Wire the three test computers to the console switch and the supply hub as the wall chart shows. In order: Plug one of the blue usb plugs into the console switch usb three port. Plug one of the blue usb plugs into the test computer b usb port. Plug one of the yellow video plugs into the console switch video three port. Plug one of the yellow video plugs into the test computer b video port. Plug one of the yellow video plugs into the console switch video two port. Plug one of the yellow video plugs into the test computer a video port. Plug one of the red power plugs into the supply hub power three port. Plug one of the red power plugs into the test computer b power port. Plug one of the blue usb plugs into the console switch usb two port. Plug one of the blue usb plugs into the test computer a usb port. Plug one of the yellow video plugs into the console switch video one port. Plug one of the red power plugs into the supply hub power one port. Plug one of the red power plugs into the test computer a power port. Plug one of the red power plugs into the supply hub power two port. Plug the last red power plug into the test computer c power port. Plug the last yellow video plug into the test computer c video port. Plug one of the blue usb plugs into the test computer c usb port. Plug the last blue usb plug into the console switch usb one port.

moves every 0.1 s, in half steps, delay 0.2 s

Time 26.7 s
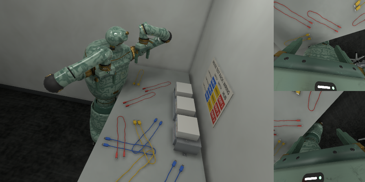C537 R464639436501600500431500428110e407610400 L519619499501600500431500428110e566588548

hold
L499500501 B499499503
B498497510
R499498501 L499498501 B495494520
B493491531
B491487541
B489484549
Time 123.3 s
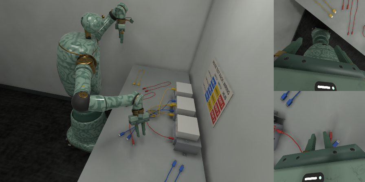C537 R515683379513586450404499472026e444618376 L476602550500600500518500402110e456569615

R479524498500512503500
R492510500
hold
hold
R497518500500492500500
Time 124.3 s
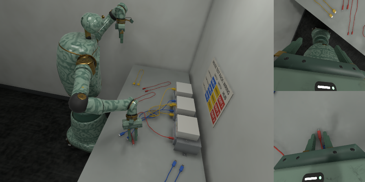C537 R508695378510586449403498477026e444619376 L476602550500600500518500402110e456569615

R500504500
hold
hold
R499500501500500500474
hold
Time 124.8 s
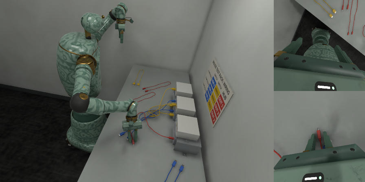C537 R508697378510586449403498477026e444619376 L476602550500600500518500402110e456569615

hold
hold
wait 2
R500470500
R503438503
R512414513
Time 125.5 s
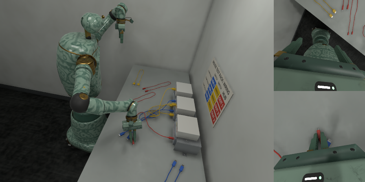C537 R508695378510586449403498477010e443619376 L476602550500600500518500402110e456569615

R522404523
R533404535
R541410544499500501500
R552424555497492500500
R565442565497482500500
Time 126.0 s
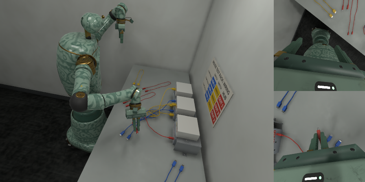C537 R514674384510586450403498477010e444617376 L476602550500600500518500402110e456569615

R572462573497466500500e572478523
R576478574496454498500e562474521
R574488576496444496500e549480523
R574496576496438496500e542492521
R574502576499436496500
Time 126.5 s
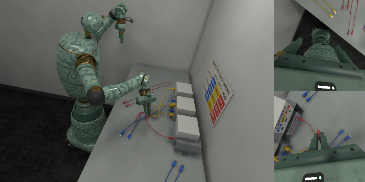C537 R534662403526584453415497447010e464611383 L476602550500600500518500402110e456569615

R573506574499436496500
R572512576497436494500
R573520574499438493500
R577532567499444493500
R579538554500450494500
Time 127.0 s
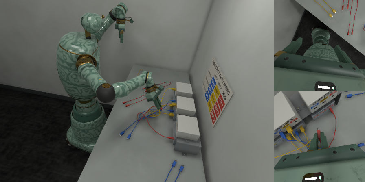C537 R551664421548582470451496413010e472611387 L476602550501600500518500402110e456569615

R571534532502466496500
R558524509502482496500
R534512498
hold
hold
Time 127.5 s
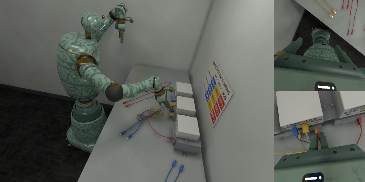C537 R570673430557581486480497402010e482615394 L476602550500600500518500402110e456569615

hold
hold
hold
hold
hold
R507500499500498503500
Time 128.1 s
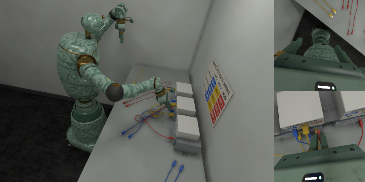C537 R570673430557581486480497402010e482615394 L476602550500600500518500402110e456569615

R516500499501498504500
R516500499
R513498499
R514498498500500500500
R514498498
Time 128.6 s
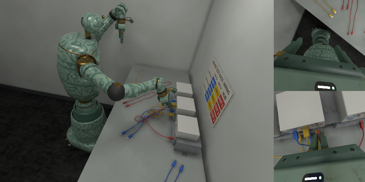C537 R573673429555582487481498402010e484615395 L476602550500600500518500402110e456569615

R514500498
hold
hold
hold
R516500496
R523500495
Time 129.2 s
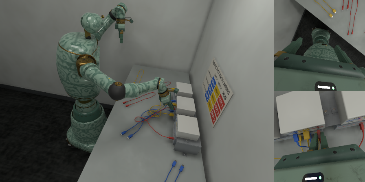C537 R574673429554583487481497402010e485615397 L475602550501600500518500402110e456569615

R523500495
R517500498
R516500496
hold
R514500498
R504500499e499492499
R494500500
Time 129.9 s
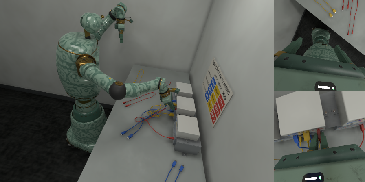C537 R576673429554583487481497402010e486615398 L475602550501600500518500402110e456569615

R493500501
hold
hold
hold
R494500503500500503513
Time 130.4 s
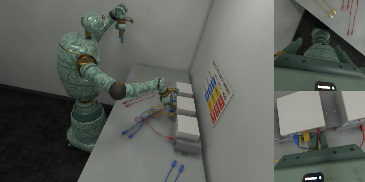C537 R576673429556582487481498402010e485614397 L476602550500600500518500402110e456569615

hold
hold
hold
hold
hold
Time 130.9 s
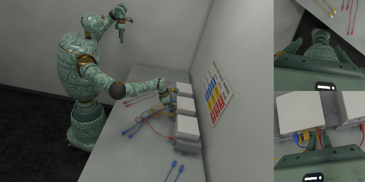C537 R575673429555583487481497402023e485614397 L476602550500600500518500402110e456569615

hold
R482478504
R463458507500498500500
R443444510501494507500
R428440511502488514507
R418442512501484518500
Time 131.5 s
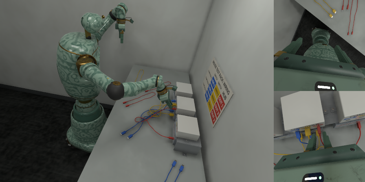C537 R568666430554584488483498402023e481612393 L476602550500600500518500402110e456569615

R413448513502482523500
R411452513502480526500
R409452512501478527500
R408454510498478527500
R408454510498478527500
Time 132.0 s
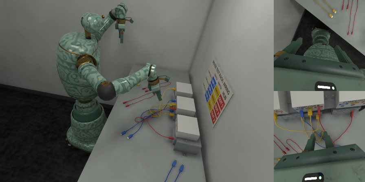C537 R548654433540592497497498400030e473608388 L476602550500600500518500402110e456569615

R406452512499480525500
R411454510498484524500
R425460508497488517500
R445468506497492511500
R469482502498496507500
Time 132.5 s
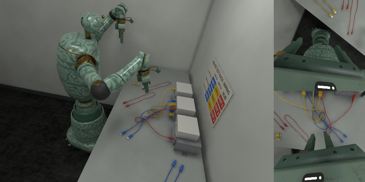C537 R524641437520598501516498401030e466605384 L476602550500600500518500402110e456569615

hold
hold
hold
hold
B500496494
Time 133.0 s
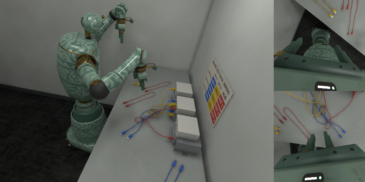C537 R520638437517599501518498402030e465604384 L476602550500600500518500402110e456569615

B501488483
B502480469
B503472457
B503465446
B503459437
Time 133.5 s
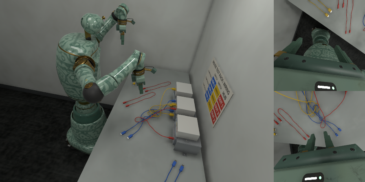C537 R516638420517599499509497400030e457604371 L481602536500600500510500400110e466569603

B503454429
B503451424
B503449422
B503449422
B503451424
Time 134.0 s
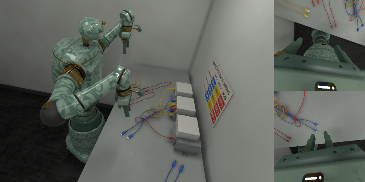C537 R494638369516599495484498401030e424604337 L490602490500600500484500401110e492569559

B503454429
B503458435
B503463444
B503470455
B503478467
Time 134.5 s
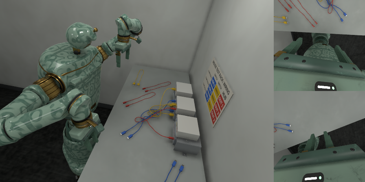C537 R460639327515599492460498409030e385604314 L486602445500600500460500408110e506569511

B502487480
hold
hold
hold
hold
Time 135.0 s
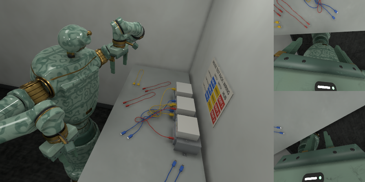C537 R450638317514599490454498411030e374604309 L484602434500600500454500411110e508569498

hold
hold
hold
hold
L499502496500498506500
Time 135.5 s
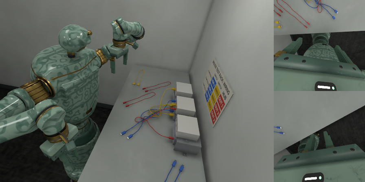C537 R450638318514599490454498411030e374604309 L484602434500600500454500411110e508569498

L497506489498496516500e507510499
L498512480496492528500e513518499
L498516469495486541500e518528496
L500518453492480552500e526540495
L503516439488470563500e528548495
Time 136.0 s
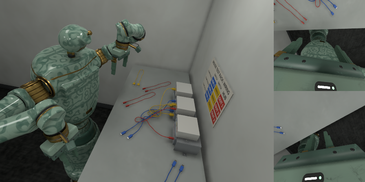C537 R450638318514599490454498411030e374604309 L483604430481598497460490409110e510573498

L513512427487460573500e528552498
L531508416486450582500e530562499
L555506407486438585500e530570502
L583510402489428587500e530576505
L616518404493420586500e522572506
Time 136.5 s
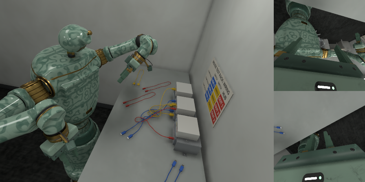C537 R450638318514599490454498411030e374604309 L489607410431565470512469406110e518587496

L645532415498416582500e518572508
L665550432501416576500e514568509
L670566455504418568500e511566512
L663578478507424560500e507560516
L644578495509434550500e504550516
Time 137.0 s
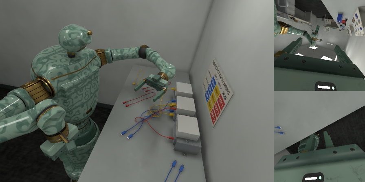C537 R450638318514599490454498411030e374604309 L526617390443515419582505443110e522605497

L619572506507448540500e501538510
L585556511506462527500e501526507
L549534508502476514500e501516504
L518512505
L504502502
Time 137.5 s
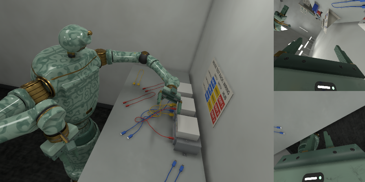C537 R450638318514599490454498411030e374604309 L553633390477507403591536481110e523614499

hold
L497498500501500501500
L497498500
L499496499500498503500
L497490491498496507500
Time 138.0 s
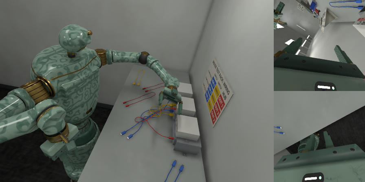C537 R450638318514599490454498411030e374604309 L554633390478507403591537482110e523614499

L498482483498492516500
L496474476498490527500
L495468469496486537500e500484492
L493466463499482545500e500478489
L491468459501480557500e499478490
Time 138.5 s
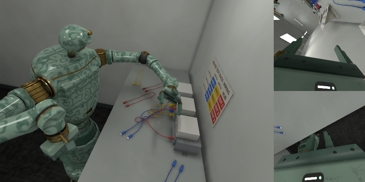C537 R450638318514599490454498411030e374604309 L553628385484502401584553488110e523612498

L488474459504478565500e499478487
L484488460508476572500e499476487
L478500463512476580500e498472486
L467520468519474587500e498474486
L457536475524474590500e496470484
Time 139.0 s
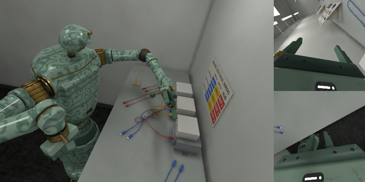C537 R450638318514599490454498411030e374604309 L550624374502504400537593505110e522606494

L442554486533474590500
L429568498539474587500
L416576513544474585500e493470487
L403580528549474581500
L397578542550476574500
